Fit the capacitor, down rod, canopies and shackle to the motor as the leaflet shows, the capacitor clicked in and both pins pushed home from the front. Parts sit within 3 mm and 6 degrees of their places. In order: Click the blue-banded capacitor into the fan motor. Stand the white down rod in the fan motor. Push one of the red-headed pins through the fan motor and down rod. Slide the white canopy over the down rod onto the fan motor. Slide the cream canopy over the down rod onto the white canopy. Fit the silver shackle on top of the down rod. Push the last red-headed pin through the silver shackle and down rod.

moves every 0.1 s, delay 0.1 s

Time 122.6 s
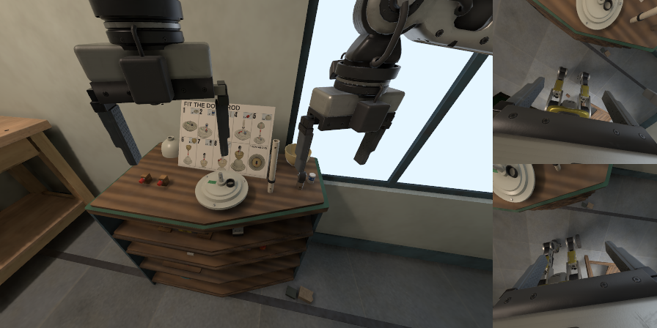C537 R537548316500600500599500517110e603506291 L475535304500600500598500517110e409491277 E490537

hold
B500500503
B500500511
B500500522
L499500500 B500500533
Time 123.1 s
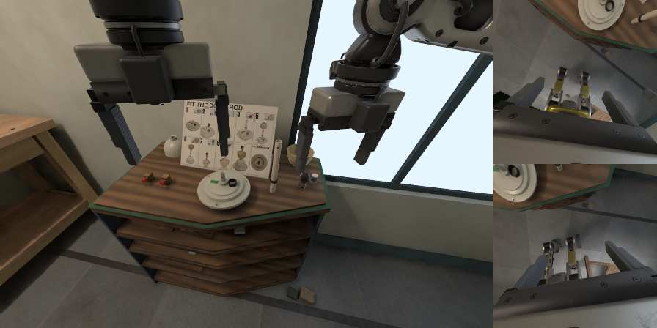C537 R537548316500600500599500517110e604506290 L475535304500600500598500517110e410491277 E490537

R499500500 B500500543
B500500552
R499500500 B500500559
B500500565
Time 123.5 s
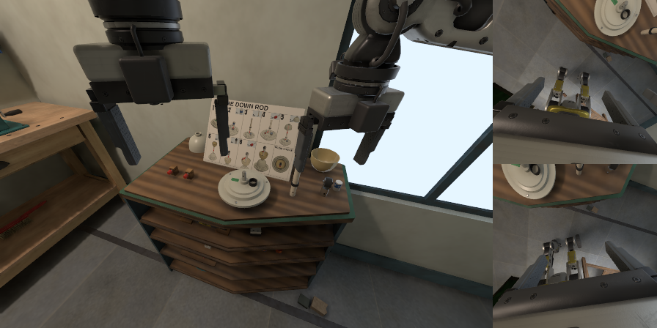C537 R536548316500600500598500517110e605506289 L475535304500600500598500517110e410491279 E490537

B500500571
L499500499 B500500575
B500500577
B500500577
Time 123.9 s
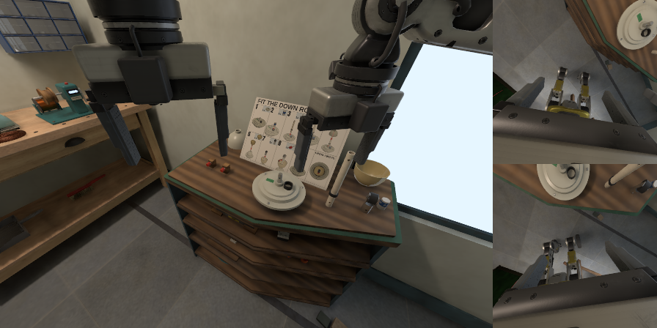C537 R536548316500600500599500517110e605506288 L475535304500600500598500517110e411491279 E490537

R500500500 B500500575
B500500572
B500500569
B500500563
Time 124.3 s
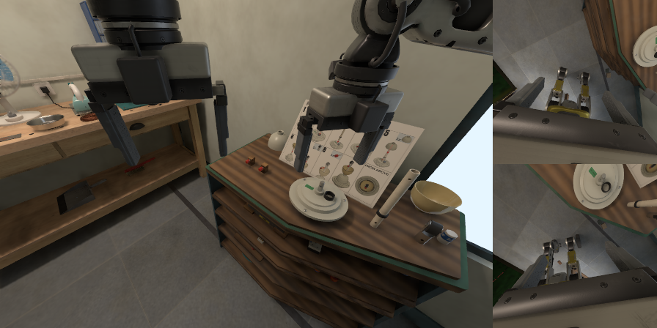C537 R536548316500600500599500517110e605506289 L475535304500600500598500517110e410491279 E490537

B500500556
B500500547
L501500501 B500500538
B500500528
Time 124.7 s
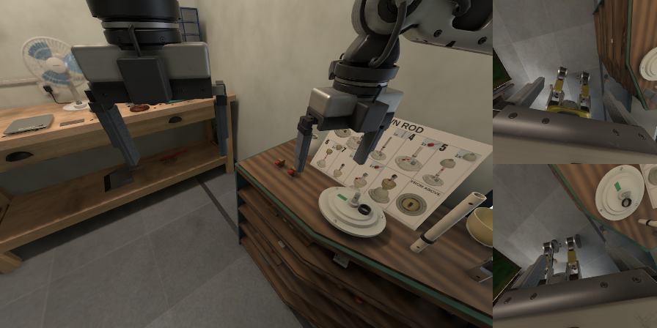C537 R536548316500600500599500517110e603506291 L475535304500600500598500517110e409491276 E490537

R501500500 B500500517
L501500500 B501500507
B508500498
R501500500 B521500492
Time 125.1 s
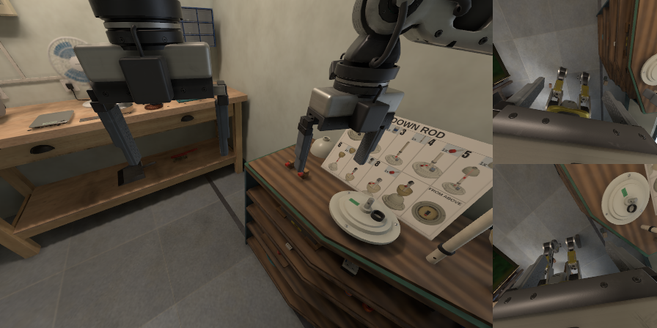C537 R537548316500600500599500517110e603506291 L475535304500600500599500517110e409491277 E490537

B536500488
B548499486
B555499483
B557499482
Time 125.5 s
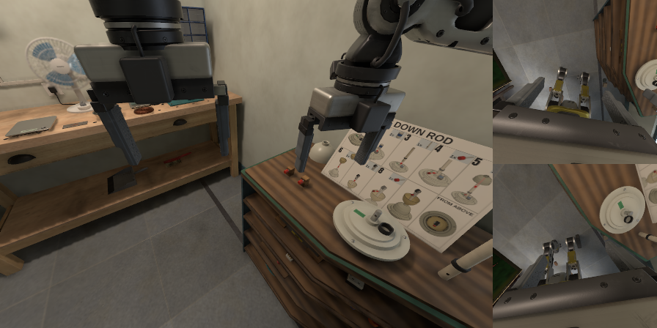C537 R537548316500600500599500517110e603506289 L475535304500600500598500517110e410491273 E490537

B554499483
B548499485
B538500488
B524500492
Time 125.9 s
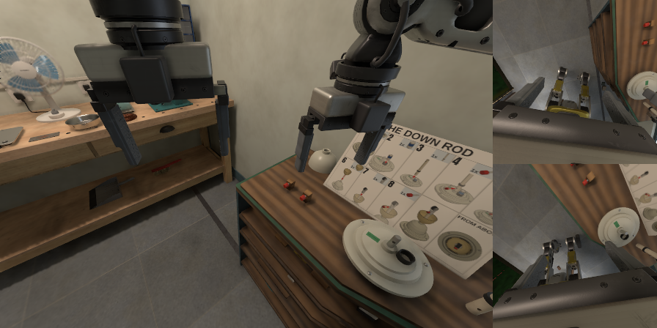C537 R537548316500600500599500517110e603506291 L475535304500600500598500517110e409491276 E490537

hold
B500500495
B498500487
B499500477
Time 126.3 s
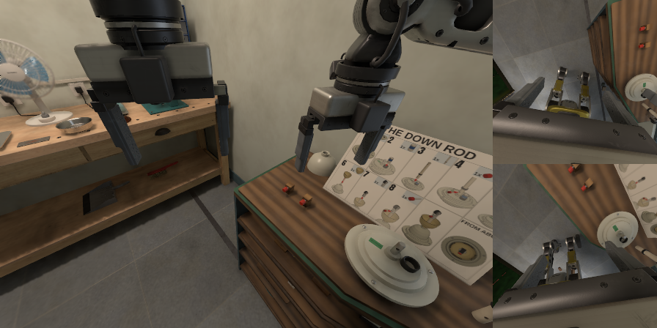C537 R537548316500600500599500517110e603506292 L475534304500600500599500517110e409491277 E490537

B500500468
L501500500 B501500459
B501500451
R501500500 B501500444
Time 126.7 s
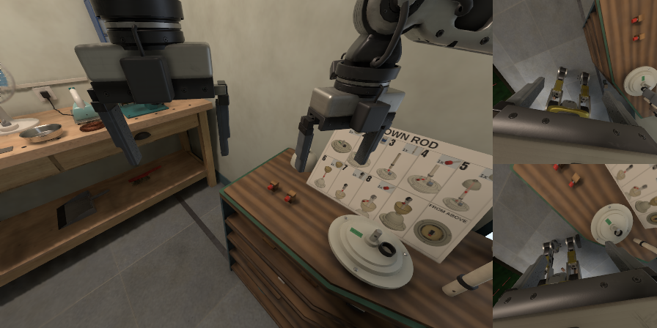C537 R537548316500600500599500517110e602506293 L475535304500600500599500517110e408491275 E490537

B500500438
B500500432
B500500427
L501500500 B500500424
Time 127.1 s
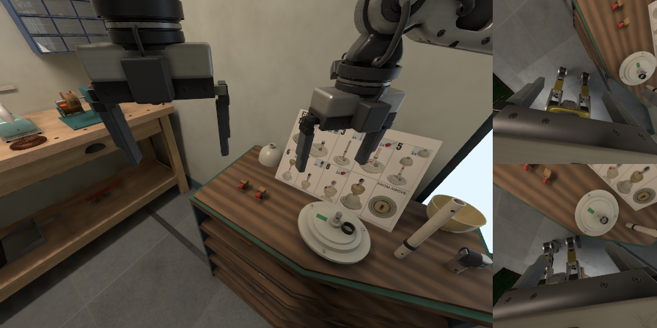C537 R537548316500600500599500517110e601506294 L475535304500600500598500517110e408491274 E490537

B500500422
B500500421
B500500421
B500500423
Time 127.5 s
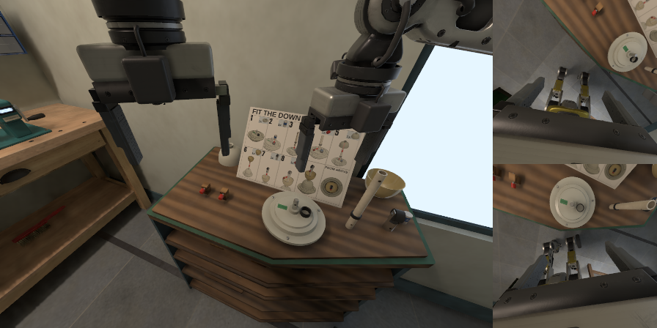C537 R537548316500600500599500517110e601506294 L476535304500600500598500517110e408491274 E490537

B500500425
B500500428
B500500432
B500500438
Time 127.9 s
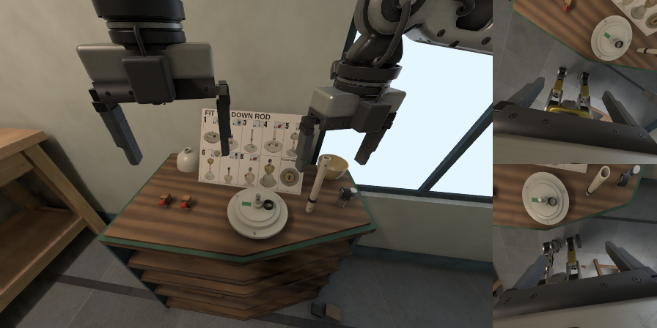C537 R537548316500600500599500517110e602506294 L475535304500600500598500517110e408491274 E490537

B500500445
L499500500 B500500452
B500500460
B500500468
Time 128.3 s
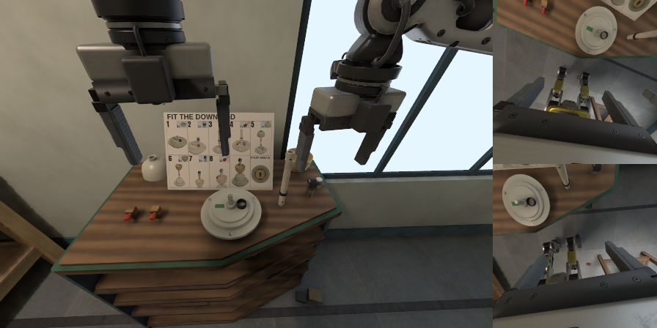C537 R537548316500600500599500517110e602506293 L475535304500600500598500517110e409491275 E490537

B500500478
R499500500 B500500487
L499500499
hold
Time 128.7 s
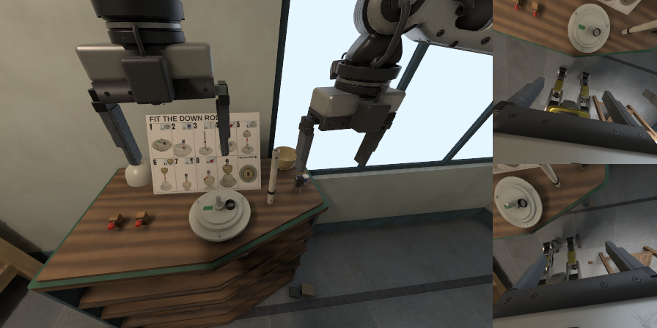C537 R537548316500600500598500517110e603506291 L475535304500600500598500517110e409491277 E490537

hold
hold
hold
R500503500e500503500 L500503500e500503500
R500511500e500511500 L500511500e500511500
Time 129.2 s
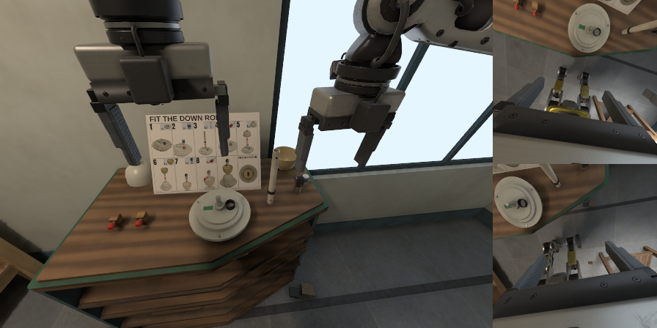C537 R537548316500600500599500517110e603506291 L475535304500600500598500517110e409491277 E490537

R500519500e500518500 L500519500e500518500
R500522500e500521500 L500522500e500521500
R500521500e500521500 L500521500e500521500
R500517500e500520500 L500518500e500520500
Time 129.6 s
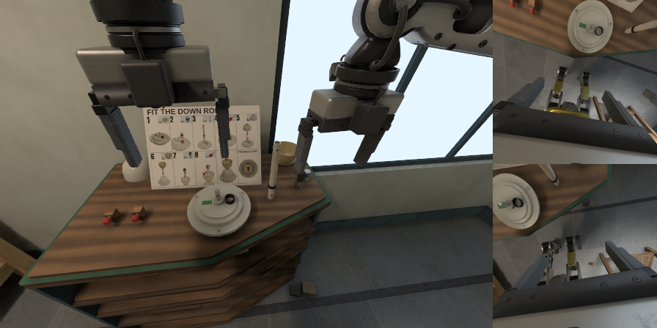C537 R537549316500600500599500517110e603506291 L475535304500600500598500517110e409491277 E490537

R500510500e500512500 L500510500e500512500
hold
hold
hold
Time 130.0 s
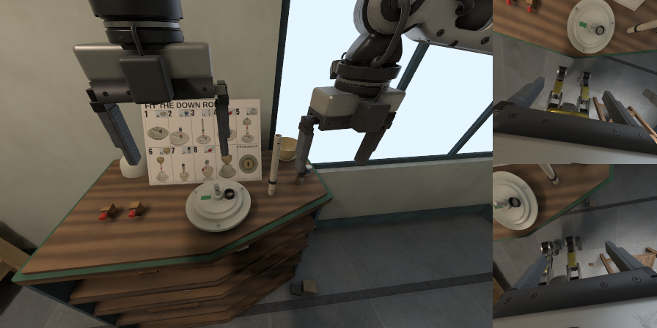C537 R537548316500600500599500517110e603506291 L475535304500600500598500517110e409491277 E490537

hold
hold
E509500
E530502
E550503
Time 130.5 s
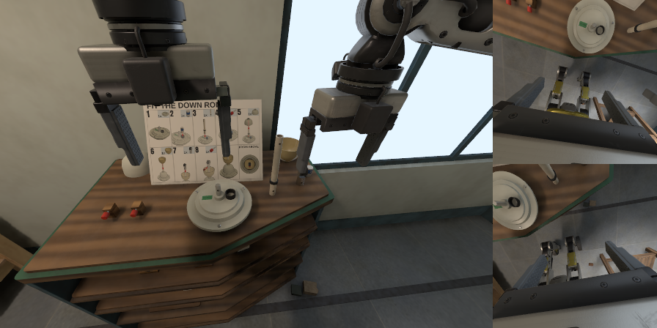C537 R538548315500600500599500515110e604506289 L477535304500600500599500515110e410491279 E491537

E554503
E538502
hold
hold
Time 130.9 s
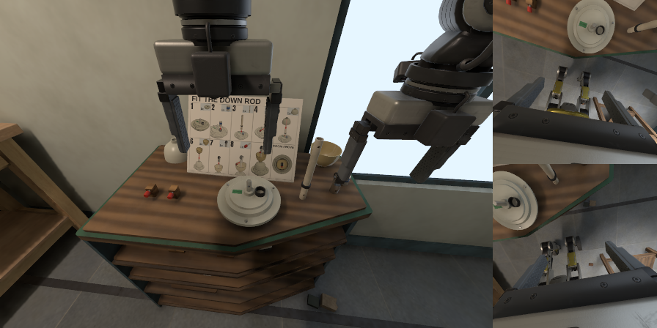C538 R554548306500600500600500495110e614506267 L491535307500600500600500495110e421491295 E502538

hold
hold
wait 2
R507508512501503500460 L491510505502500500460
R514516525501506499460 L481520510504500500460
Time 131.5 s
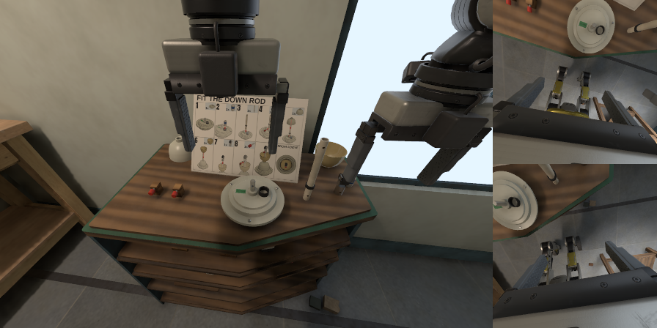C538 R555548305500600500600500494110e614506265 L492535307500600500600500494110e422491296 E503538

R519521535501510499460 L473528515506501499460
R523523541503513499476 L468532516509501499469
R525524543504515498500e497507509 L465534516510501499500
R526524544504516498500e495506511 L464533516511501499500
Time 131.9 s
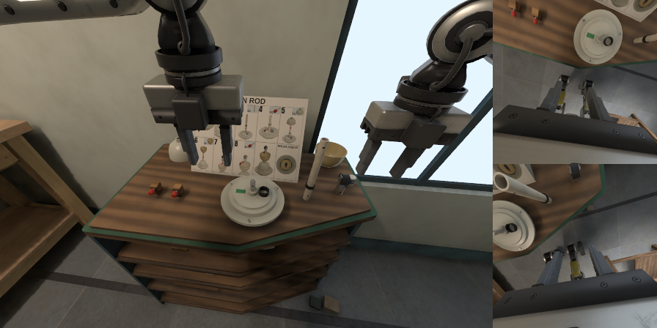C538 R563556319501600502598499480050e614510268 L481546313501600510600499493040e410497295 E503538

R526524545504517498500e493507514 L464533517512501499500
R526524544504518498500e491507516 L465533517512502500500
R525524544504518498500 L465533517512501500500
R525526543504517498500 L465534517512501499500e469526477
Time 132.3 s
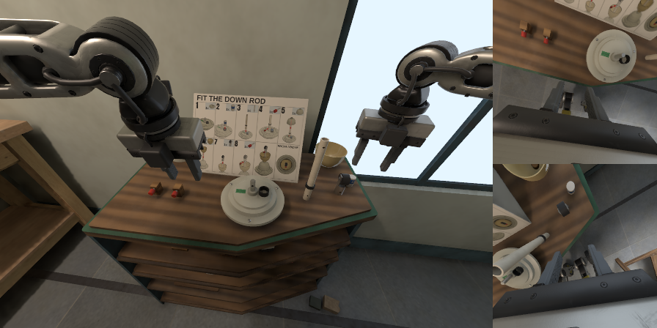C538 R573566336505600506591498459050e611513274 L468559320503597525600499491040e394508289 E503538

R524528542504517498500 L466534518512501499500e471526475
R523530540504516498500 L467534519512501499500e474527474
R521534536504514498500 L469535520512501499500e477526474
R519537529504512499500 L471536521511501499500
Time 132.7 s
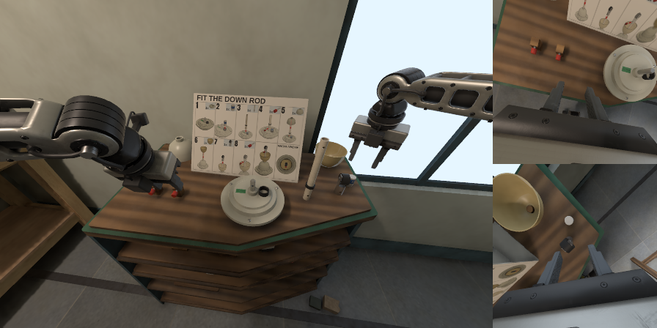C538 R586579356510599509575498434050e604518284 L451576329505590544599499489040e381520278 E503538

R513534519503509499500 L475536522510501500500
R507527510502505499500 L480535522509501500500
R502515504501502500500 L488529519506501500500
L496520515503500500500
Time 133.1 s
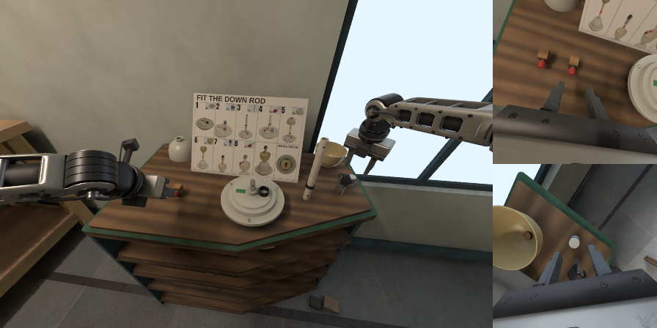C538 R592594365513599511566499424050e599526290 L440592338507582557599500487040e376529271 E503538

L500510509502500500500
hold
hold
R500500500
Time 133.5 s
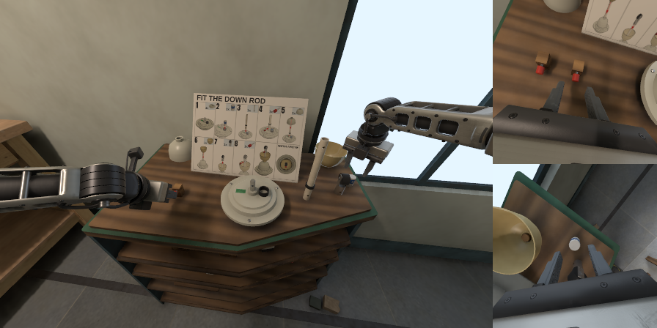C538 R592595365513599511565500424050e599527290 L438598342508580559599500487040e377531273 E503538

R500502500
R501510501
R502518502
R502521502
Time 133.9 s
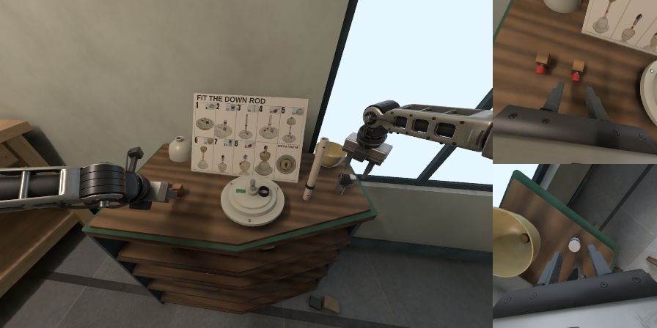C538 R592598366513599511565500424050e599528290 L438598342507580559599500487040e377531273 E503538

R502519502501500499500
R502516502
R502513502500500500500
R501507501
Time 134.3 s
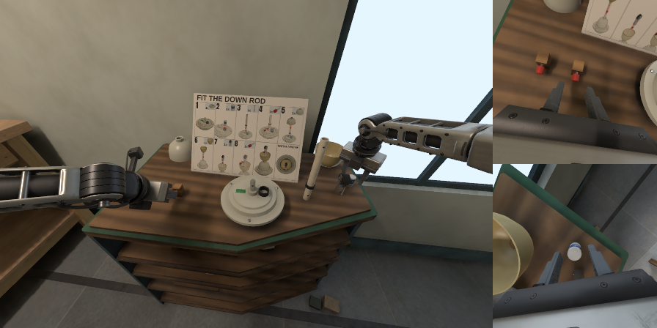C538 R593605366514598512565500424050e597532292 L438598342507580559599500487040e377531273 E503538

hold
R500500500
hold
R500500500500500500460
R500500500500500500460
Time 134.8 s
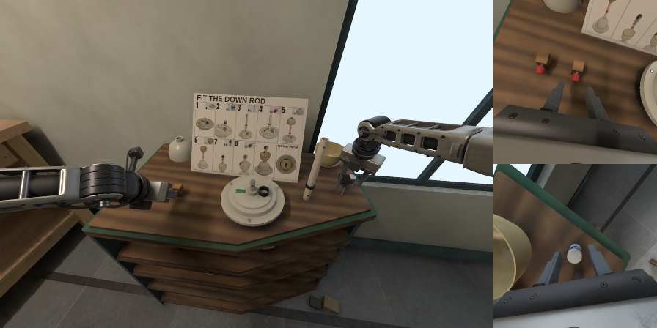C538 R593607367513598511565500424050e597533292 L438598342507580559599500487040e377531273 E503538

R500500500500500500460
R500500500500500500490
R500498500500500500490
R500489500500500500490
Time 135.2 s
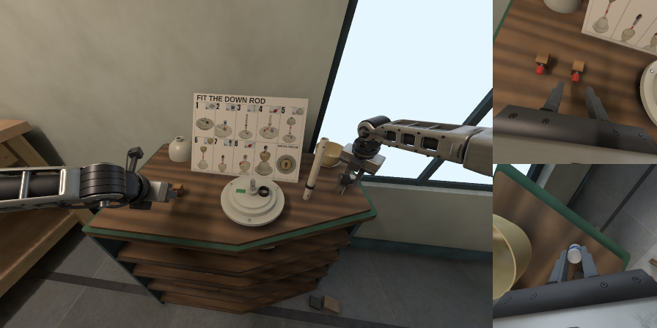C538 R593607367513598511565500424023e597533292 L438598342507580559599500487040e377531273 E503538

R500477501
R497467504500501500500 L500500500
R493461508
R487457512500502500500
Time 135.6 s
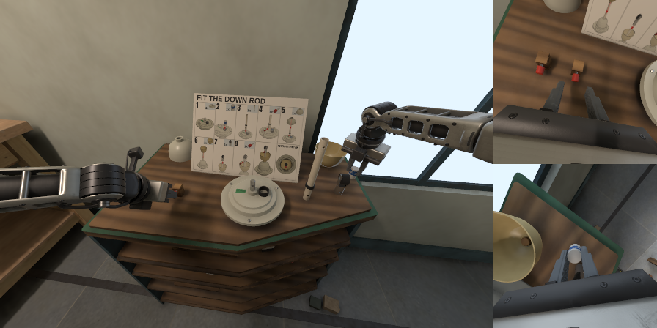C538 R593598368513598512565500424023e597529292 L438598342507580559599500487040e377531273 E503538

R481454513500503500500
R475455512500503500500
R471457511500503500500
R466461508500503500500
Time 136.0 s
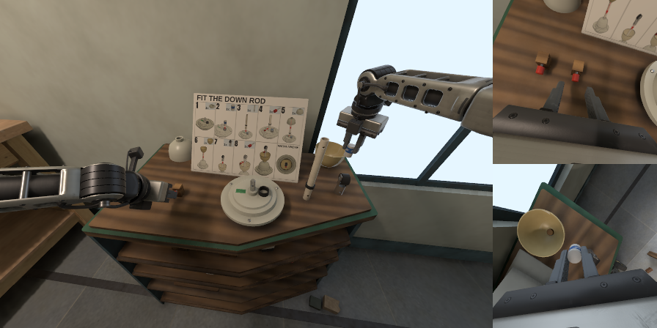C538 R583576373514598511562500421023e589521296 L439598342507580559599500487040e377531273 E503538

R461464503500503500500
R457470498500503500500e477481504
R454476493500503500500
R453484487500503500500
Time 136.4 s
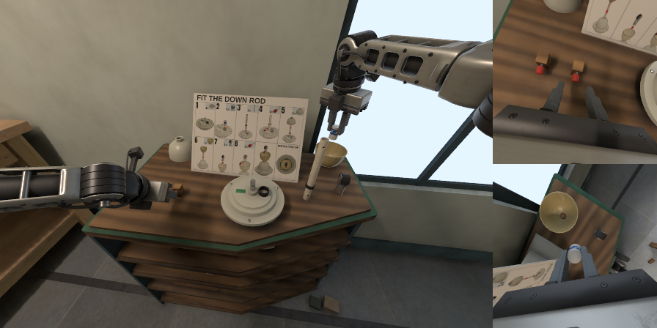C538 R568562375514598510558500419023e578514299 L439598342507580559599500487040e377531273 E503538

R452490483500503500500
R452497479500503500500
R453503476499504500500
R455508474499503501500
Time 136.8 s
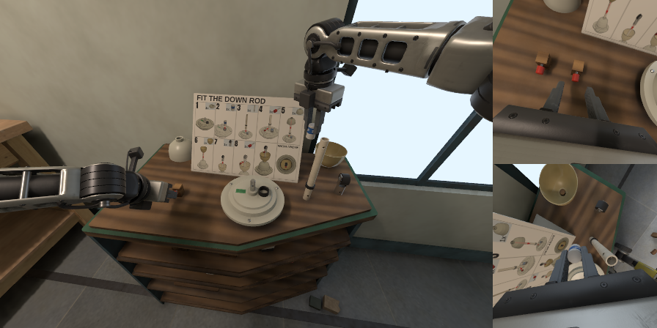C538 R547558367515598510554500416023e573508299 L439598342507580559599500487040e377531273 E503538

R456513473500503501500
R459518471500503501500
R461522471500503500500
R465526472500503500500e488502503
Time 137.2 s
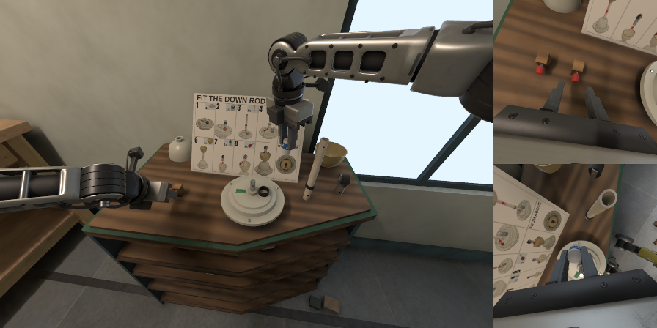C538 R527563355515598509550500413023e570508300 L439598342507580559599500487040e377531273 E503538

R469530473
R477531479500502501500
R486531487
R494527495
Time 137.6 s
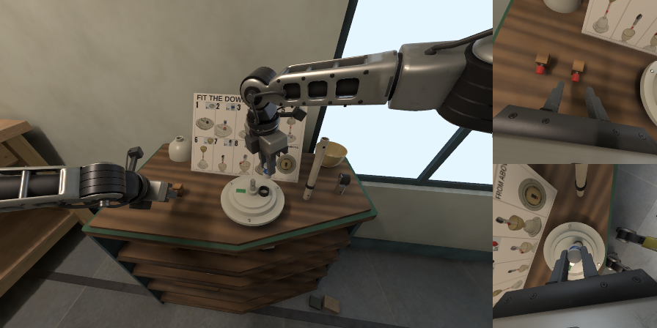C538 R513577343515598509547501412023e565510301 L439598342508580559599500487040e377531273 E503538

R498521499
R500511500
hold
hold
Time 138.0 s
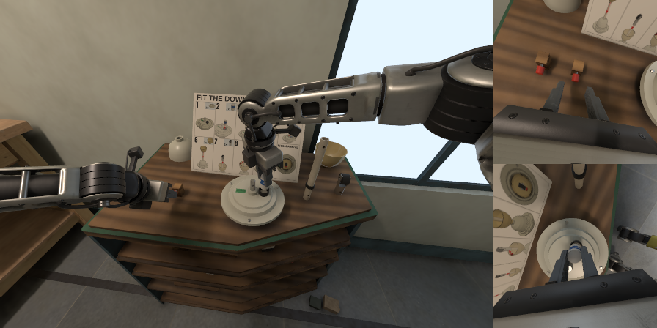C538 R512585343515598509547501411023e564514303 L439598342507580559599500487040e377531273 E503538

R500502499499500500500
R500505499
R500508499
R500510500
R500510500
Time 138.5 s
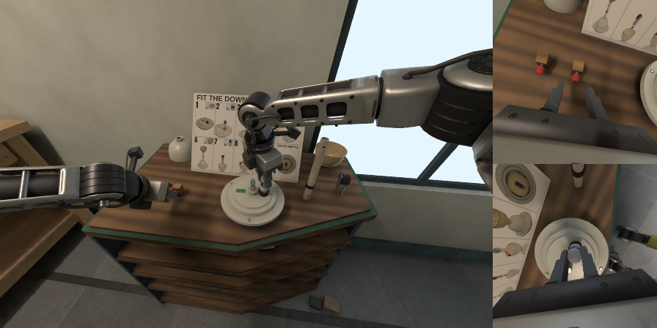C538 R512586342515599508546500411023e564515303 L439598342507580559599500487040e377531273 E503538

R500510500
R500509500
R500508500
R500510500
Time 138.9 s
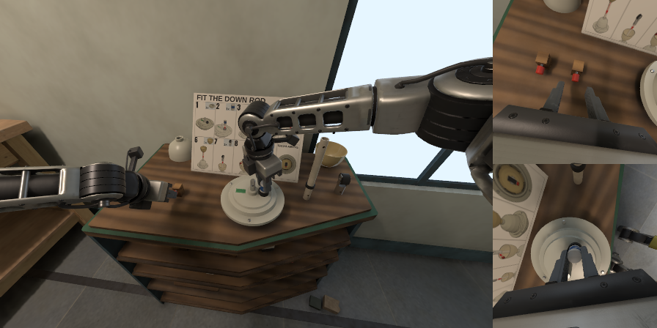C538 R512591342515599508547500411023e564517304 L439598342507580559599500487040e377531273 E503538

R500512500
hold
hold
R500508500
R501505500
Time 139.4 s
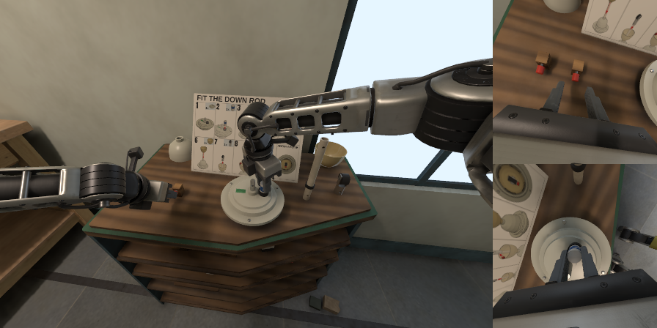C538 R512591343516598508546500411023e563518304 L439598343507580560599500487040e377531274 E503538

R500501500
R500498500
hold
R500497500
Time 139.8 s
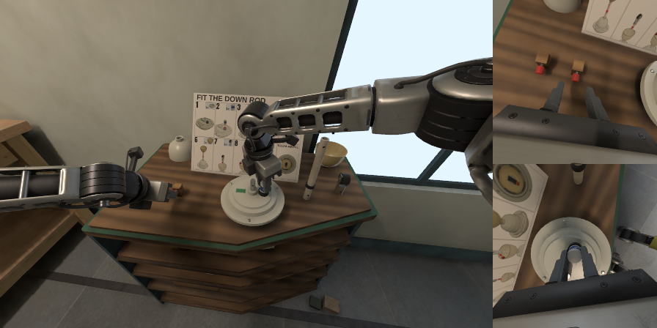C538 R512591342515598508547500411023e564517304 L439598342507580559599500487040e377531273 E503538

hold
hold
R500500500500500500500
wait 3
R500500500500500500519
hold
hold
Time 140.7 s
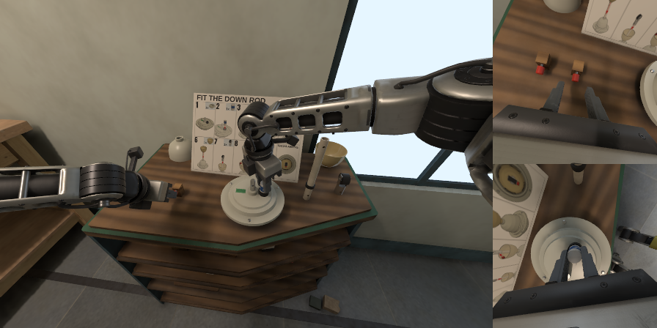C538 R512591342515598508547500412032e564517304 L438598342507580559599500487040e377531273 E503538

hold
R499495499
R498483498
R497472498500499500500
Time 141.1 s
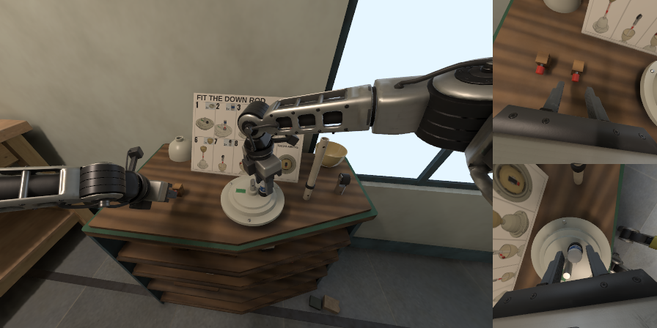C538 R512590342515598508547500412042e564517304 L438598342507580559599500487040e377531273 E503538

R498467497501496500500
R502466497502491499500
R508468497503486498500
R513471496504484498500
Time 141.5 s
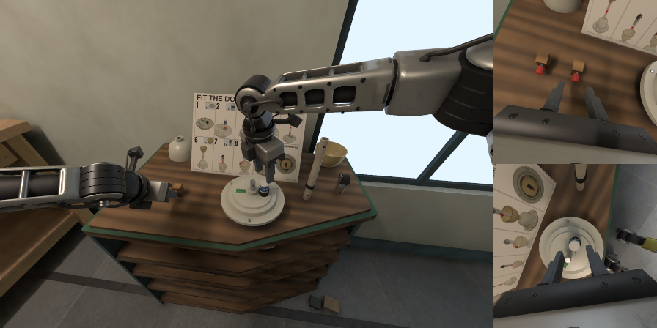C538 R511578341515598510551501414042e565510301 L439598342508580559599500487040e377531273 E503538

R515474496504483498500
R516477497504483498500
R516479498505482498500
R517481498505482498500
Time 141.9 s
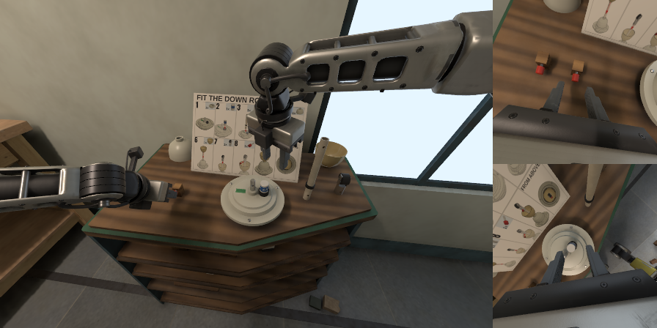C538 R517564340514597521573504432042e574504297 L439598342508580559599500487040e377531273 E503538

R517482499504483498500
R517482499504483498500
R518484499504483498500e523495485
R519485499505483498500e523496484
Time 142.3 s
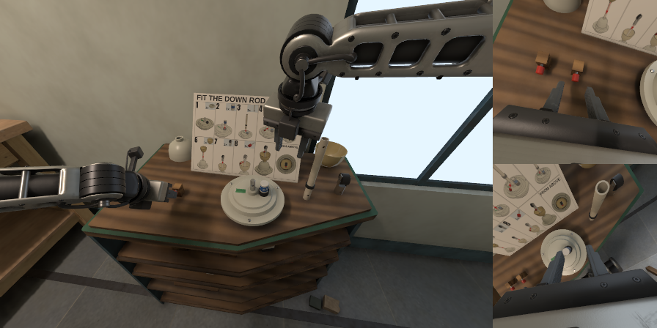C538 R525556339509595531589506454042e585501291 L439598342508580559599500487040e377531273 E503538

R519486500505483498500
R520486501504483498500
R521487501504483497500
R523489502505483497500
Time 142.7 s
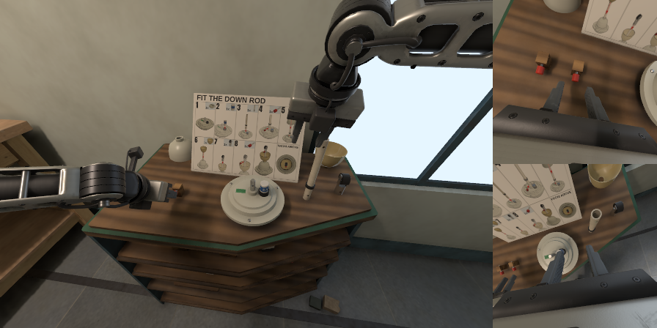C538 R534549339503592540598506480042e596501284 L439598342508580559599500487040e377531273 E503538

R524492504505483498500
R526496507504483498500
R526503512504483498500
R523510515504484498500
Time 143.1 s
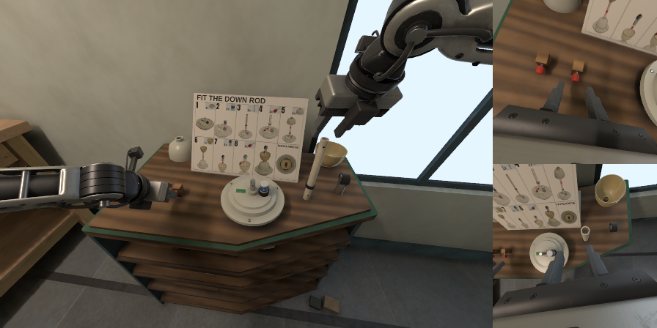C538 R544546340494589546600503506042e607505276 L438598342508580559599500487040e377531273 E503538

R514516514503488498500
R505515511502493499500
R500508506
R500502501
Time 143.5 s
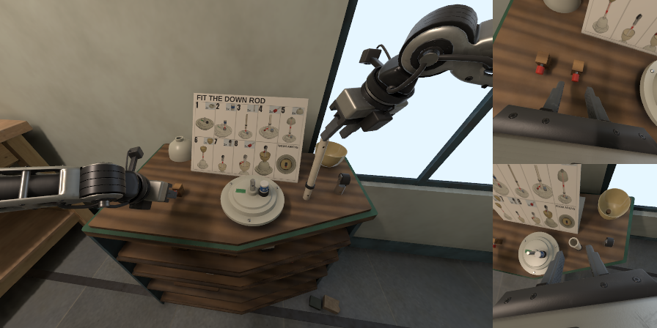C538 R551551346488587548597500525042e612512273 L438598342507580559599500487040e377531273 E503538

hold
hold
R498509505500500500504 L501507505
R497518510 L502514510
